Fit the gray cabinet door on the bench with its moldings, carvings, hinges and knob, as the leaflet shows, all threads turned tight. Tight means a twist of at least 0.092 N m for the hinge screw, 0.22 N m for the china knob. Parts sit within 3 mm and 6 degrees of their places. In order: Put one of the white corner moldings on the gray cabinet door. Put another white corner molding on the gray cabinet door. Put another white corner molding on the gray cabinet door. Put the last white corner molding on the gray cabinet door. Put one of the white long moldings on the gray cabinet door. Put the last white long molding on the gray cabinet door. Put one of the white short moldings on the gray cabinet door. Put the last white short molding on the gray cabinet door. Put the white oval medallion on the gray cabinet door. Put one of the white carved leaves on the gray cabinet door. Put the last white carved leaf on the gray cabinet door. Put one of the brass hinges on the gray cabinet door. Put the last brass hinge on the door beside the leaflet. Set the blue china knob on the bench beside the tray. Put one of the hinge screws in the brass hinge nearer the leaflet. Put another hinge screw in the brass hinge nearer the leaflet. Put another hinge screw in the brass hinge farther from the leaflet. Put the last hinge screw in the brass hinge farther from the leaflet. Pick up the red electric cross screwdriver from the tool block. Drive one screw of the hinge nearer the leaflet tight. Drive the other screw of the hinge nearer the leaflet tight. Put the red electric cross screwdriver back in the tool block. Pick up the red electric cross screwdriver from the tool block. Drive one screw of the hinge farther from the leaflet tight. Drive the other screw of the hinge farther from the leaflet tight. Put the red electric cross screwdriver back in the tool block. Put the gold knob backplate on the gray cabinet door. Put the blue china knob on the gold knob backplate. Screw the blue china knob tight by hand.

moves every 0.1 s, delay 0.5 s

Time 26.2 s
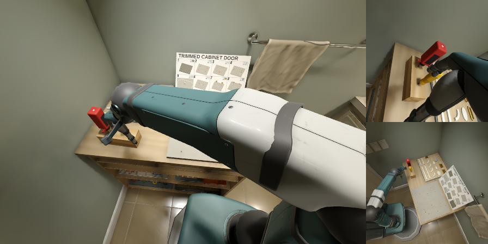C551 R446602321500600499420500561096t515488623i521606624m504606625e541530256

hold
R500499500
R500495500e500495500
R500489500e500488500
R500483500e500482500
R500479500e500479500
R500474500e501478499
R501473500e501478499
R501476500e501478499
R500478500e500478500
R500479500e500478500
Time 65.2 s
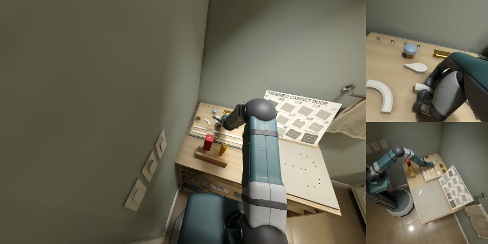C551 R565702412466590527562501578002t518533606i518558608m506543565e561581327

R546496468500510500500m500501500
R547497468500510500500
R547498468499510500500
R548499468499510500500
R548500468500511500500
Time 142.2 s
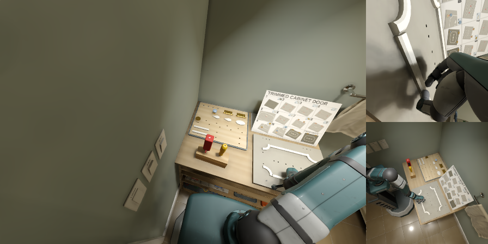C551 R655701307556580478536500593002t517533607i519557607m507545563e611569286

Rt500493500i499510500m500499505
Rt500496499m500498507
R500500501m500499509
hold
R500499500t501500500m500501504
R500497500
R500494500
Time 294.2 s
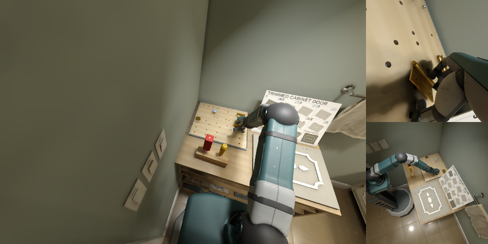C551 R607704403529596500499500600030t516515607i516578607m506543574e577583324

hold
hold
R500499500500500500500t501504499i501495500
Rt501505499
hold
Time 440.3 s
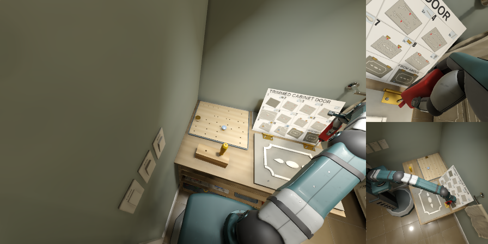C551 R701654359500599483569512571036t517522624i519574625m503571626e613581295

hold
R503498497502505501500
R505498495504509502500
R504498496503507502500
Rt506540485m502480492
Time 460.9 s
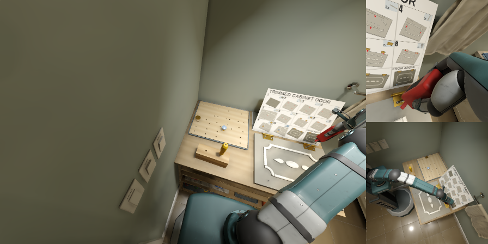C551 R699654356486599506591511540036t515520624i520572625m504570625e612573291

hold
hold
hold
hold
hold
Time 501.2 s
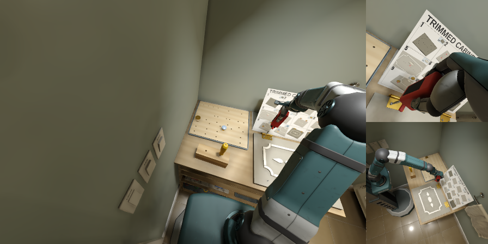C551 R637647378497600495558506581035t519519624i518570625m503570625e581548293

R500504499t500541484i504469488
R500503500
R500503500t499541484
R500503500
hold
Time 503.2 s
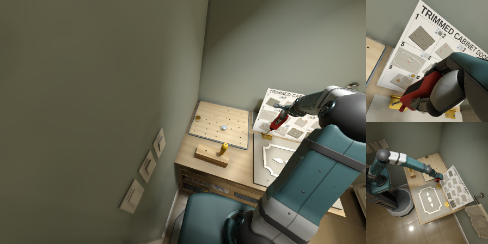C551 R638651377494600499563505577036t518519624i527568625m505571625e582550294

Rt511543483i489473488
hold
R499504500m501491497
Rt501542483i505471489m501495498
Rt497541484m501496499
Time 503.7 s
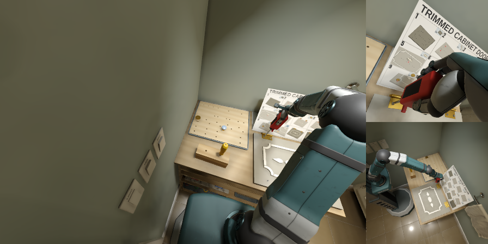C551 R638652377494600498563505578036t514519624i527567625m505572625e582550294

hold
Rt495540485i506470489
R500503500
Rt495540484m501494498
Rm500489496
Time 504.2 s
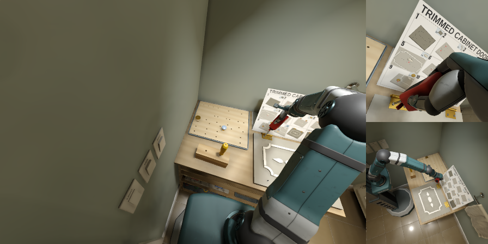C551 R638652377494600498563505577033t525520624i514569625m503568624e582550294

Rt506541485i489473489m499486496
R499503500t511541485
hold
R499504499t512542484m501488496
Rm501491497
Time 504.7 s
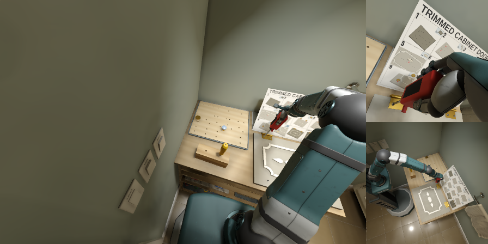C551 R638652377494600498563505578035t511520624i531566625m506574625e582550294

hold
hold
Rt503542484m501493498
hold
R500504499
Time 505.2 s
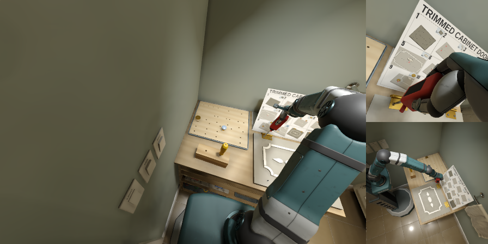C551 R638652377494600499563505577035t517519624i517569625m504569624e582550294

Rt502542484i504470488
hold
R500504500
Ri489475490m499487496
hold
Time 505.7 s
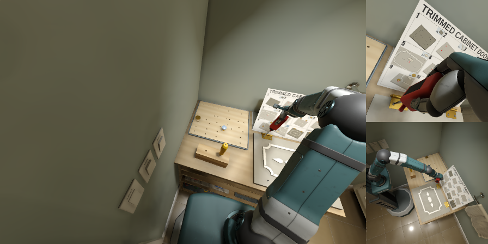C551 R638653377494600499563505577035t518519624i516569625m504569625e582550294

R499504500t512542484i489475489m498485495
hold
Rt513541484
hold
Rt512542484i492472488m499487496
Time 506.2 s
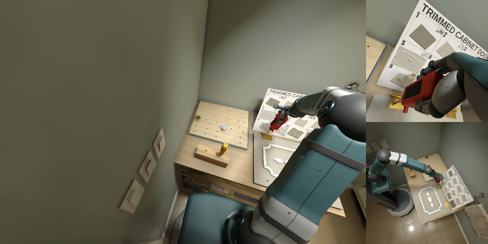C551 R638653377494600498563505578035t510520623i529566625m507574625e582550294

R500504499
hold
hold
R500504500
hold
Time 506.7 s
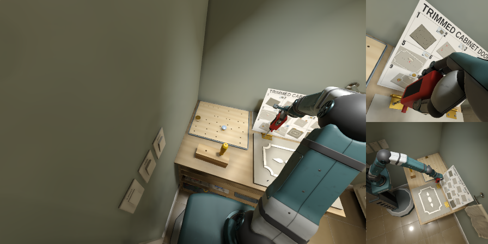C551 R638653377494600498563505578036t514519624i528567625m505573625e582550294

hold
R500504499
hold
Rt507543483i494470487m501490497
hold
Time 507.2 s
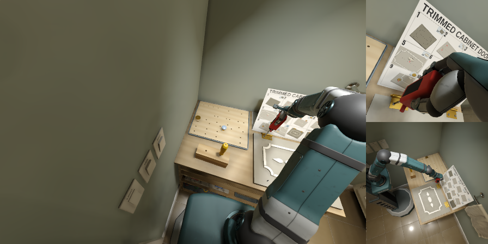C551 R638653377494600498563505577036t518519624i526568625m504571625e583550294

hold
hold
hold
hold
hold
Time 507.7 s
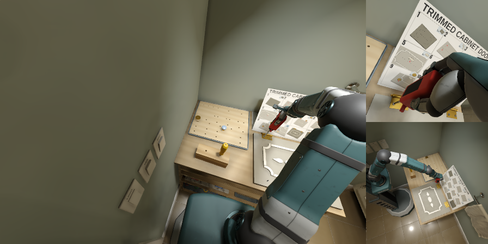C551 R638653377494600498563505577036t519519624i525568625m504571625e583550294

R500504500
Rt503543483m501492497
hold
hold
R500503499
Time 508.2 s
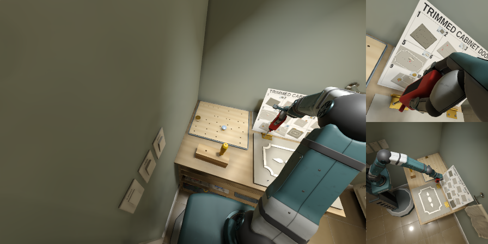C551 R638654377494600498563505577036t520518624i525569625m505570625e583550294

hold
hold
hold
hold
R500503499
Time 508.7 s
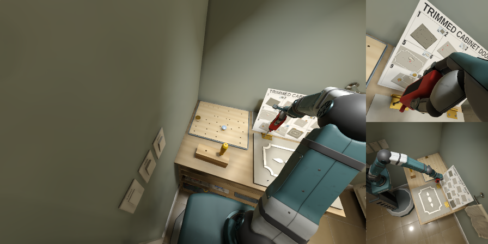C551 R638654377494600498563505578036t518519624i525569625m505571625e583550295

R500504499
hold
hold
hold
hold
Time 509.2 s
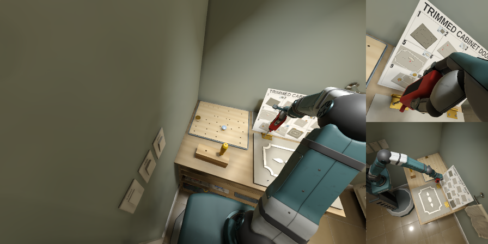C551 R638654377494600498563505578036t518519624i525569625m505571625e583550295

Rt515542484m500486496
Rt520542484m499485496
R505503498t525542484
hold
R505502497t527543483
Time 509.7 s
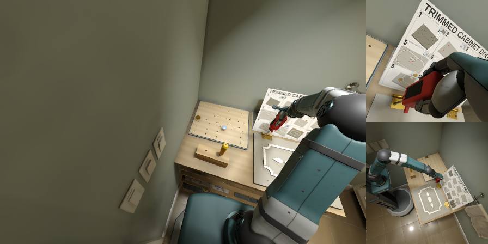C551 R637654378494600498562505578036t508520623i526567625m506574625e583550295

R505499496
R505495496500501500500
R503494498499498499500
R500494500498495497500
R498494501497493496500t526543482m498484495
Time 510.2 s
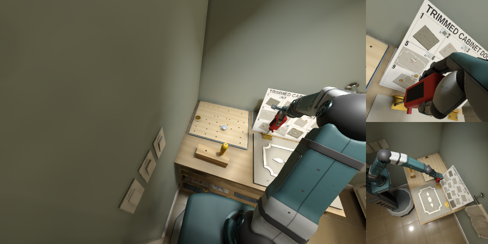C551 R637654378495600498562505579034t503521622i526565625m507575625e582550295

R497494502497492496500
R495494503497490495500
R492494503496487494500
R491494503496486493500
R490495503496486493500t519544482i494470487m499487496
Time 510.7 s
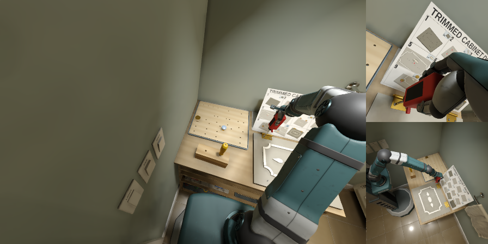C551 R635654378498600495556505583035t506520623i526566625m507575625e581550295

R491494502497488494500
R493494502498491495500
R495493502499493496500
R496492501499495497500m500491496
hold
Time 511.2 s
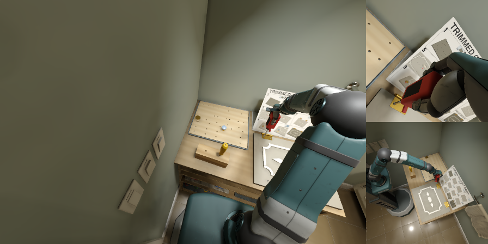C551 R630654381512599488533507594036t516518624i525567625m505571625e578550296

R500491500
hold
hold
Rt509544482i494469486m500492497
hold
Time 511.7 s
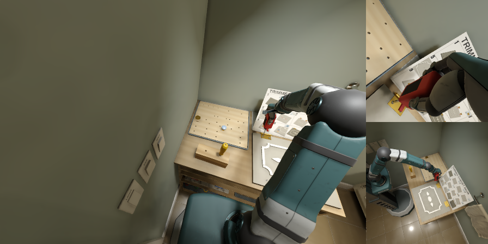C551 R627654381519597487522508597036t521518624i526568625m505570625e577550296

hold
hold
R501495499499497498500t509543482i498470487
R499497498498494496500
R497498497498491495500
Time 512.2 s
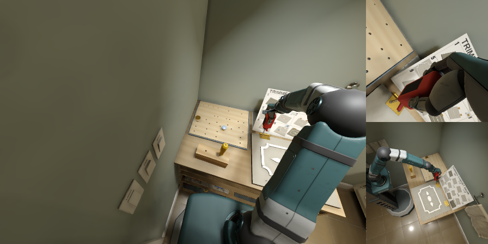C551 R626654381519597487521509597036t521518624i523569626m505570625e577549296

R496498497498491495500t509543483i502472489
R497497497498494496500
R500497497499497498500t506542483m500493498
R501496498
Rt503541483i503470488
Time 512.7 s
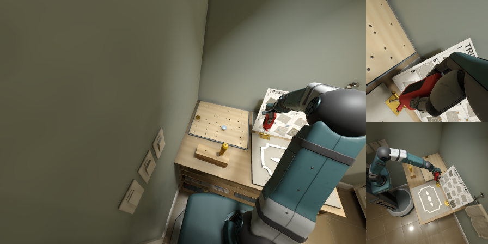C551 R625654381525596486512511599035t520519624i517569625m505569624e576549296

R502495498
Rt502541484
hold
Rt500541484
hold
hold
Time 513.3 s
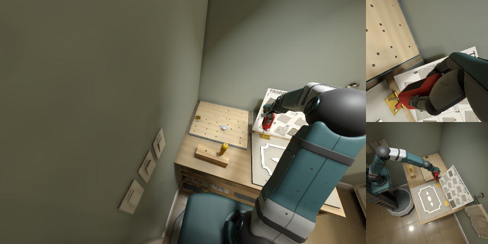C551 R624654381529595486506512599035t522520624i517570625m504569624e575549296

R502494498t499540484i503469488
R502493498
R501493499
R500497499t498540484i501468487
hold
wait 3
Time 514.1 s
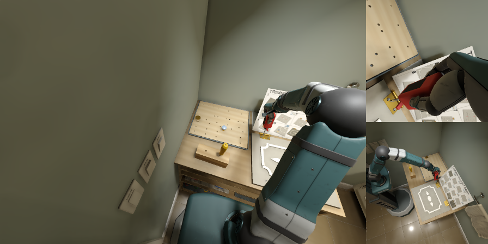C551 R625653381529595487507512599035t521520624i519570626m504570624e576548296

R501493499t506540485m500488497
R500485499
R494478497501500500500
R486476494501501501500
R472478489502500502500t508540484
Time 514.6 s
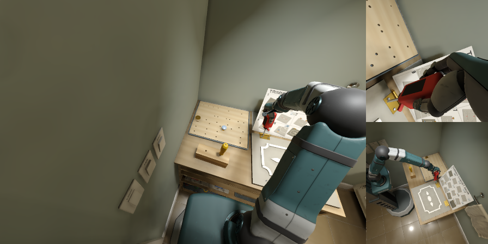C551 R625652381529595487507512599036t514520624i525570626m506573625e575548296

R460481484502499503500
R453484481502498503500
R451485480502498503500
R449487480501497503500
R449488481501496503500
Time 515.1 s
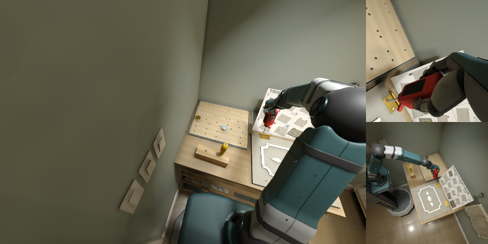C551 R621644379528595488507511599036t514520624i526569626m507573625e572544291

R449489481501495503500t507541484i494468486m498489497
R449489481501495503500
R448490481501494503500
R448490481501493503500
R447491481501493503500
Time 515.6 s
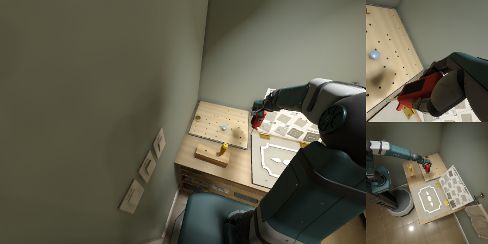C551 R596636369524597492502507600036t516520624i526569626m507572625e561535277

R447492481500492503500
R447492481500491503500
R447493481500491503500
R448495481500491504500
R451496482500491504500
